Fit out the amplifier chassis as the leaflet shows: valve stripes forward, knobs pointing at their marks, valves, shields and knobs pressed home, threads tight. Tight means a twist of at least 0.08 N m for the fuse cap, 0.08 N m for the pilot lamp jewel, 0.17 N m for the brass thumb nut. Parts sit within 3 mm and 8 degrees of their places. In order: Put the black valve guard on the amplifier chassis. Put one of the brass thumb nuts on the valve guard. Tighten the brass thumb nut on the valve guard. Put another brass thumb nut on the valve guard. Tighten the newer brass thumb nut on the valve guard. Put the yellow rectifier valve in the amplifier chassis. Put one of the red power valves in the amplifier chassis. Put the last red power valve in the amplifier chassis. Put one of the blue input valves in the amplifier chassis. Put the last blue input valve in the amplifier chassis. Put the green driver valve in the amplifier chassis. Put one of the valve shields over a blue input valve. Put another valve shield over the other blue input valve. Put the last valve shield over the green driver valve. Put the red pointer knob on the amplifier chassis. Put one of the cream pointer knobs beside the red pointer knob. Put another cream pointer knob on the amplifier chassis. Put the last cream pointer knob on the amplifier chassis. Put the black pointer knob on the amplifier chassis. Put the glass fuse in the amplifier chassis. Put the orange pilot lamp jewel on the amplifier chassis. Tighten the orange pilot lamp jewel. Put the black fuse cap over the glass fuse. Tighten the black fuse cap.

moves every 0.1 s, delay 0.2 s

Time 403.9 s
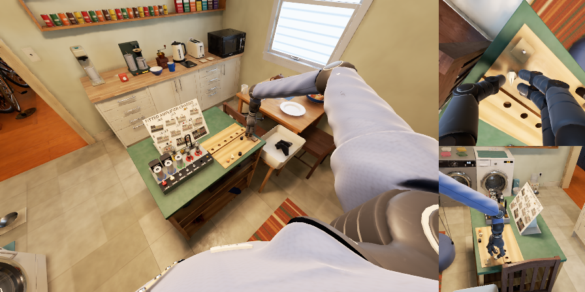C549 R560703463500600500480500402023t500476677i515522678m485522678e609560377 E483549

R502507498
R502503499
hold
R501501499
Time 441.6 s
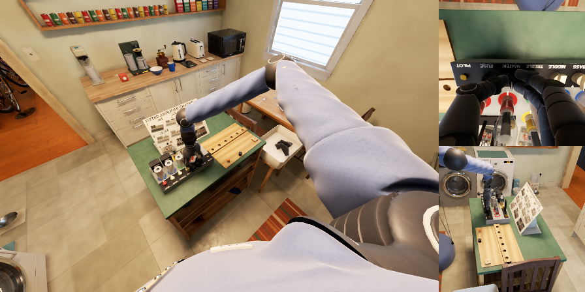C549 R461695382498600501420500439011t500482676i515516678m485515678e561558387 E483549

R502497499t500499501m500502500
R502490499i500501500
R508483504500502500500
R520479511500504500500
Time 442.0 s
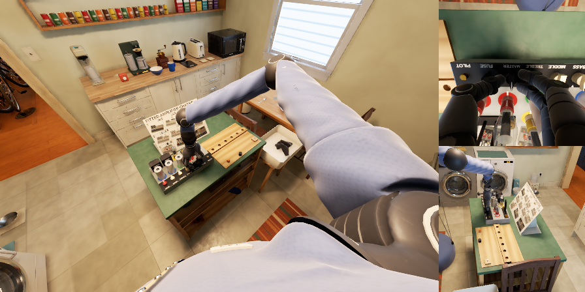C549 R461695382498600501420500439023t500475676i515521678m485521678e561558387 E483549

R535483520499507500500e523488500
R548492530499510500500
R555501535500512500500
R557505535500512499500e534504496
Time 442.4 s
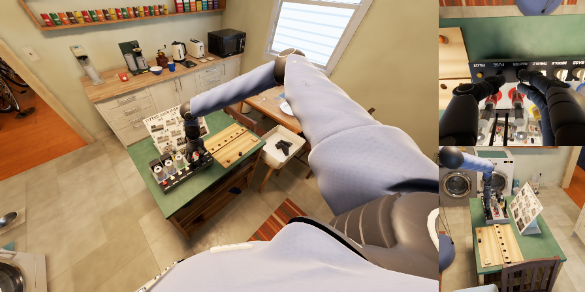C549 R469687387498600501417499444023t500476677i515522678m485522678e570552387 E483549

R556506535500512499500e530504495
R555505535500512500500e530503494
R556506535500512500500e528504493
R556505535500512500500e525505493
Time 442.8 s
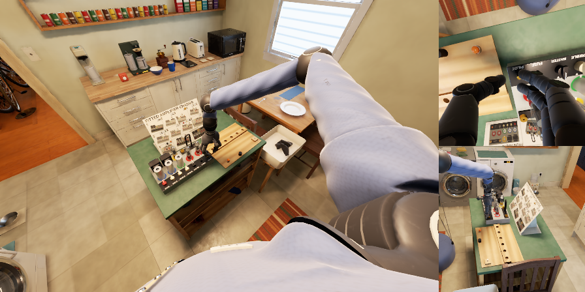C549 R491687402499600501409499459023t500476677i515522678m485522678e590551384 E483549

R556506535500512499500e519506494
R556505535500512499500e516505495
R555505535500511500500e514506496
R556506535501512500500e513506495
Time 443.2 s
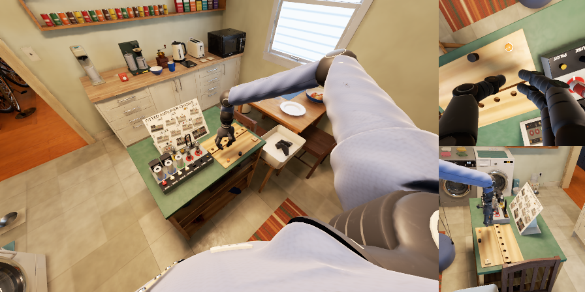C549 R514689417499600500403499476023t500476677i515522678m485522678e606552379 E483549

R557506535501512499500e508507497
R557506535501512499500e505508498
R556505535500512500500e502509500
R555505534500512500500e498508501
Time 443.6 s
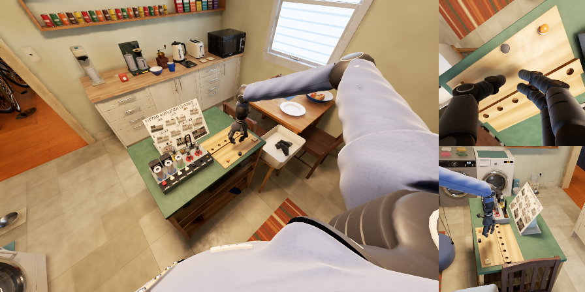C549 R537692432499600500400500493023t500476677i515522678m485522678e618553374 E483549

R550506531501511499500
R545505528501509499500
R537504523501507500500
R530503518501506500500
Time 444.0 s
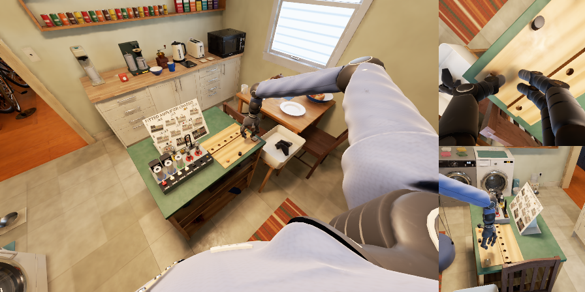C549 R559694447500600500401500510023t500476677i515522678m485522678e623555371 E483549

R522503512501505499500
R515502508501503499500
R508501504
R504500501500501500500
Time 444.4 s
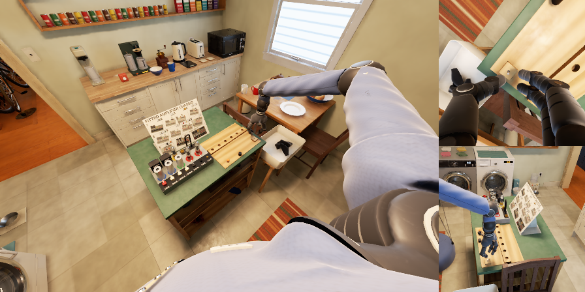C549 R572695455500600500402500519023t500476677i515522678m485522678e625558370 E483549

hold
hold
R501501499
hold
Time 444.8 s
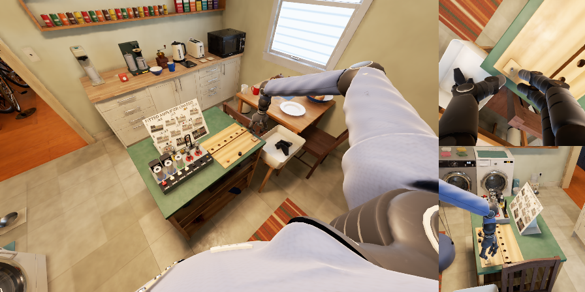C549 R574695457500600500402500521023t500476677i515522678m485522678e625558370 E483549

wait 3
R502505499t500502500i500499500m500499500e480503510
R502510499t500509497i500493498m500494498e479506510
R501517499t500502500i500498500m500499500
R502523498t500510497i500492498m500492498
R502523498501500500500t500499501i500500501m500500501
